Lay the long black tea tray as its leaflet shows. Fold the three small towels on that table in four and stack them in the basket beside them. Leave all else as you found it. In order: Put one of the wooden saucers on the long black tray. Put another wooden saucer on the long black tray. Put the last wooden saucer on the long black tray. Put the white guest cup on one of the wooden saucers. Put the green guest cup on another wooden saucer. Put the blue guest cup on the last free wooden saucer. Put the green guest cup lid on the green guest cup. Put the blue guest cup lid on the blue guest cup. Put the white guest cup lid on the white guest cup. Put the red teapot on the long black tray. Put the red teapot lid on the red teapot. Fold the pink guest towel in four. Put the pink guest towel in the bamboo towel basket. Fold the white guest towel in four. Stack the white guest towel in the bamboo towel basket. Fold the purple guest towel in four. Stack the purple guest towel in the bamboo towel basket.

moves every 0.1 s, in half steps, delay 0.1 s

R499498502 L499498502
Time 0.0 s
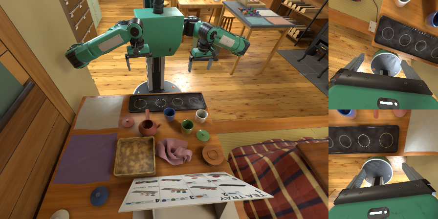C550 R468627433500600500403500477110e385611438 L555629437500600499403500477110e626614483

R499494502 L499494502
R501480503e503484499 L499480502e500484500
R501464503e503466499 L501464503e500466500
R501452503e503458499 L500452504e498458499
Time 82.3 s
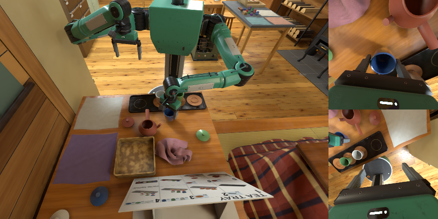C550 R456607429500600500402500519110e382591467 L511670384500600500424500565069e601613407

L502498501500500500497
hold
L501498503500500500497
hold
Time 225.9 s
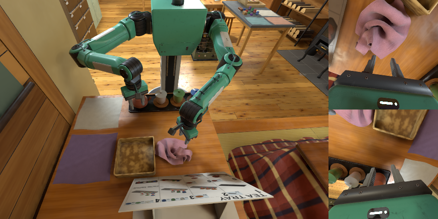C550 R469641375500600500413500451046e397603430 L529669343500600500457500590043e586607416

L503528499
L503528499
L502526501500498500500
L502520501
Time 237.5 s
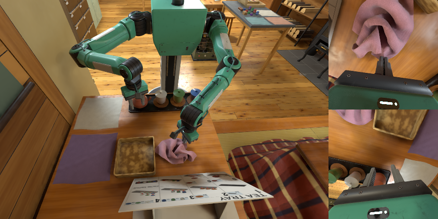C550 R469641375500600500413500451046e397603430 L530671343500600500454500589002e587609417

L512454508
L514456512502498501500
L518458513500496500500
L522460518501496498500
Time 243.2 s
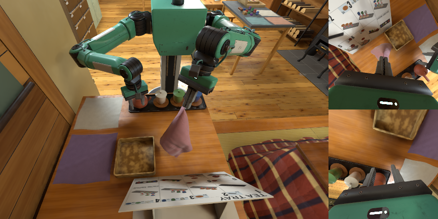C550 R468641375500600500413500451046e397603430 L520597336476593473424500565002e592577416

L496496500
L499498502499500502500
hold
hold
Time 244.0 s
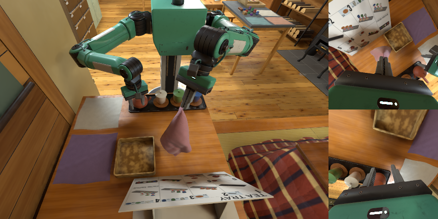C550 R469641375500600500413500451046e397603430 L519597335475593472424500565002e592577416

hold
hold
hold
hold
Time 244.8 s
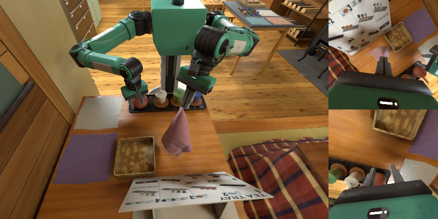C550 R469641375500600500413500451046e397603430 L520597335475593472424500565002e592577416

hold
hold
hold
hold
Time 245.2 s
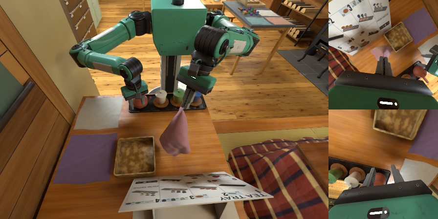C550 R469641375500600500413500451046e397603430 L520597335475593472424500565002e592577416

hold
hold
hold
hold
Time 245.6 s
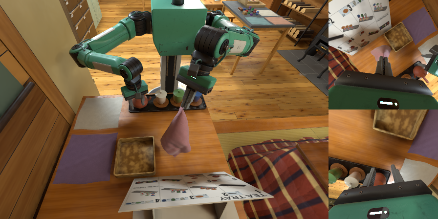C550 R469641375500600500413500451046e397603430 L520597335475593472424500565002e592577416

hold
hold
hold
hold
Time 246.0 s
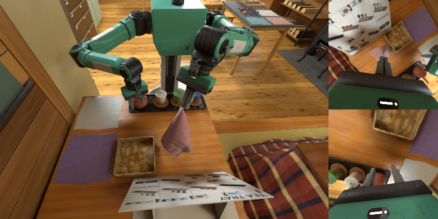C550 R469641375500600500413500451046e397603430 L520597335475593472424500565002e592577416

hold
hold
hold
hold
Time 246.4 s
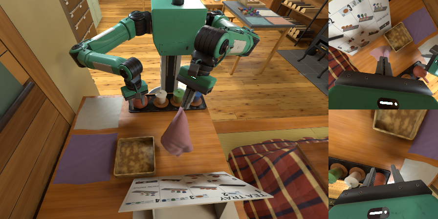C550 R469641375500600500413500451046e397603430 L520597335475593472424500565002e592577416

hold
hold
hold
hold
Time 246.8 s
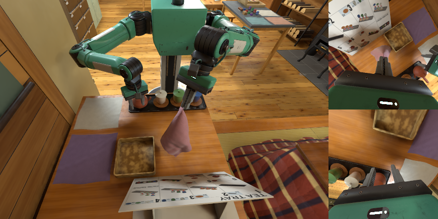C550 R469641375500600500413500451046e397603430 L520597335475593472424500565002e592577416

hold
hold
hold
hold
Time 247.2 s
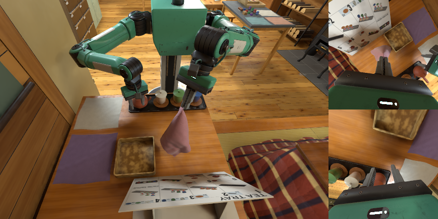C550 R469641375500600500413500451046e397603430 L520597335475593472424500565002e592577416

hold
hold
L501498507
R501498503 L498500513
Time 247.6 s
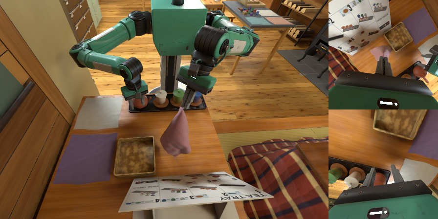C550 R469641375500600500413500451046e397603430 L520597335475593472424500565002e592577416

R498498504 L494502522501500498500
L489504530
R496498503 L486504538501500498500
R496498503500498500500 L486506542504500497500
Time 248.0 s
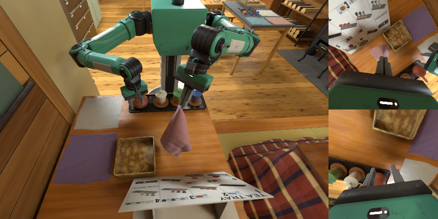C550 R468641375500600500413500451046e396603431 L517598340476593472424500565002e594578416

R496496505 L485506544
L485506544503500499500e506502501
R497498505 L485508544504500497500
R496498505 L486510542504500497500
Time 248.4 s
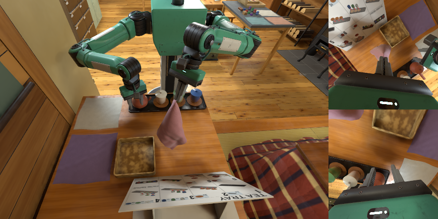C550 R467641375500600500413500450046e396604432 L514600349478594474424500565002e596579416

R496498505500498500500 L489516541504500497500
R498498504 L492524539504500497500
R498498504 L498530532504500495500
R496498503 L502534523506500496500
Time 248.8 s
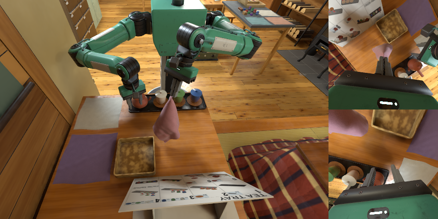C550 R466641376501600500414500450046e395604432 L511605357480595477424500565002e597581416

R496498503499498502500 L505536518506500496500
R496498503 L506536514504500495500
R496496505 L508538511504500497500
L509538509504500497500
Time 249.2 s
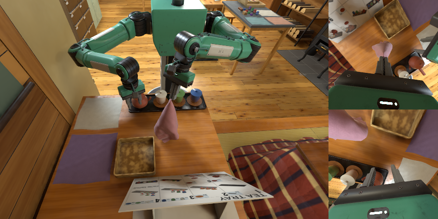C550 R465641376500600500414500449046e394603433 L511613360483597480424500565002e598586416

R498498504500498500500 L511538510504500495500e506512501
R496498505 L511538510504500495500e506512501
R496498505 L513536509504500497500
R496498503 L515536510504500497500
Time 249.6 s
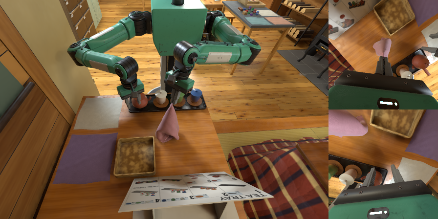C550 R463641376500600500414500448046e393602434 L513622362486598483424500565002e600589416

R496498503 L520534510504500495500
R496498503500498500500 L521528508504500495500
L514518507
R501498503500500500500
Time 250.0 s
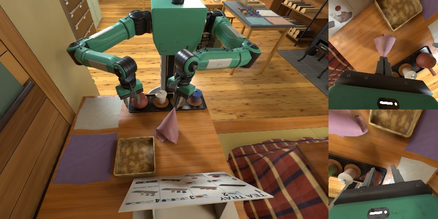C550 R462641376500600500415500447046e393602434 L517629363489598486424500565002e602593416

hold
hold
hold
hold
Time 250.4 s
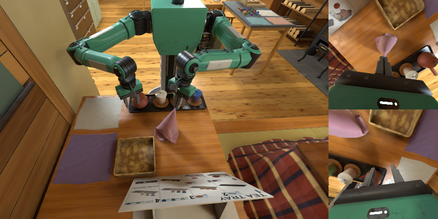C550 R462641376500600500415500448046e393602435 L517629363489598487424500565002e602593416

hold
L502496501
hold
hold
hold
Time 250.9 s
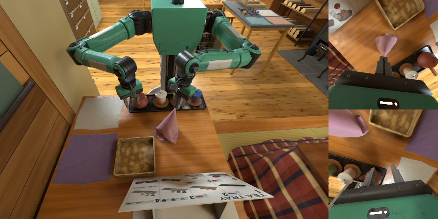C550 R462641376500600500415500448046e393602434 L517629363489598487424500565002e602593416

R500496504 L513512504503500499500
R498496504 L525524508504502497500
R496498503 L533526510
R496498503500498500500 L536522509503502499500
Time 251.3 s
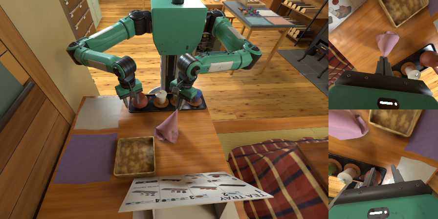C550 R462641377500600500415500448046e392602435 L521633364490599488425500566002e606595417

R497498505 L536520509504502497500
R496498505 L536518509504502497500
R496498505 L538518510502502496500
R496498503 L540518509502502496500
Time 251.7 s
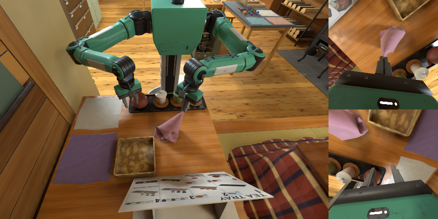C550 R461641377500600500415500447046e391602436 L529638366492599490426500567002e612598419

R498498504500498500500 L539516508504502497500
R496498505 L539516508504502497500
R496498505 L539516508
R496498503 L539516508503502499500
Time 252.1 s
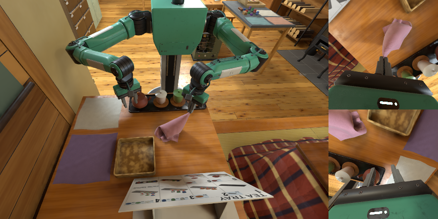C550 R459641378500600500416500446046e390602437 L537642367494600493427501568002e618600421

R498496504500498500500 L539518508504502497500e524506510
R498498504 L539518508504502497500e524504510
R496498505 L536516509504502497500e522502509
R496498505 L536516509e521506508
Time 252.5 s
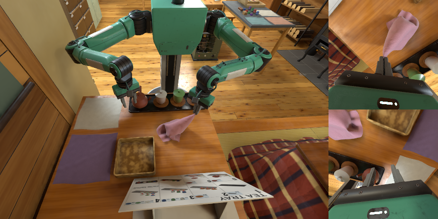C550 R458641378500600500416500445046e390602437 L545646368495600495428500569002e624601423

R496496503499498502500 L539516508502502496500
R496498503 L540518509502502496500
R496498505 L539516508504502497500
R496498505 L539516508504502497500
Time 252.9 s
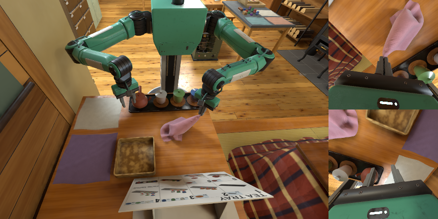C550 R457641378500600500417500445046e389602438 L553650370497600497429500570002e629603426

R496498503 L539518508
R498498504500498500500 L537518507502502496500
R498498504 L534514508
R496498503 L528510507503500499500
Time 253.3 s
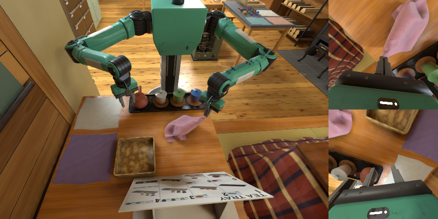C550 R456641379500600500417500444046e388602439 L561654371500600499430501571002e635605428

R498496504 L520508505503500499500
L514504503
R501498503
hold
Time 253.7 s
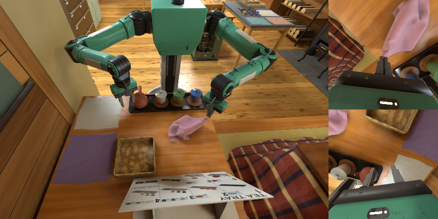C550 R456641379500600500417500444046e388602439 L564656371500600500430500571002e636605430

hold
hold
L503498499500502500500
L504498495
L506496487499504502500
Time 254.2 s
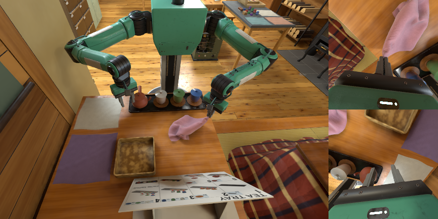C550 R456641379500600500417500444046e388602439 L564656371500600500431500572002e636605429

L510496480496508503500
L512496475497510501500
L513496473499510502500
L514494471498510504500
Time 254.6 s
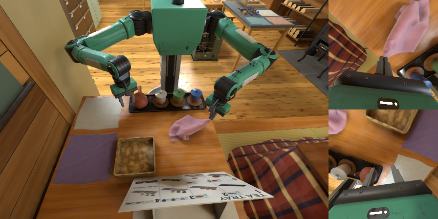C550 R456641379500600500417500444046e388602439 L567655365499600499436500577002e635605429

L514494471498510504500
L514494471497510501500
L514494471497510501500
L514494471498510504500e488492492
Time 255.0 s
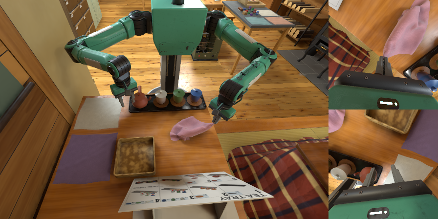C550 R456641379500600500417500444046e388602439 L570654359497600498442500581002e634604428

L512496470498510504500
L514496471497510501500
L513496473497510501500
L514494471496510503500
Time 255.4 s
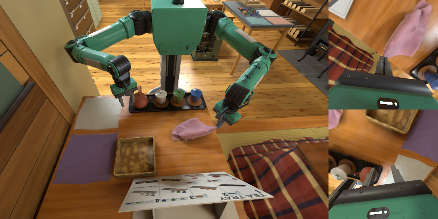C550 R456641379500600500417500444046e388602439 L572654352495600497448500586002e632603427

L514494471498510504500
L514494471499510502500
L511494472497510501500
L512494475497510501500
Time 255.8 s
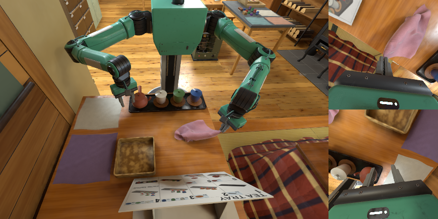C550 R456641379500600500417500444046e388602439 L575653345493600497455500589002e629602425

L512494479499508502500
L507496486499504502500
L504496493497502501500
L504498497
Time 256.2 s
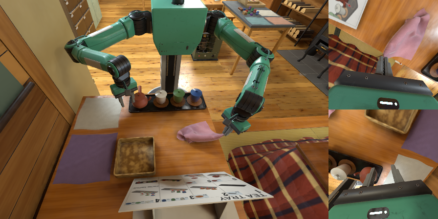C550 R456641379500600500417500444046e388602439 L577652341492600496459500591002e627602424

hold
L501498503
hold
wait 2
R513496502500504500500 L501498503499502502500
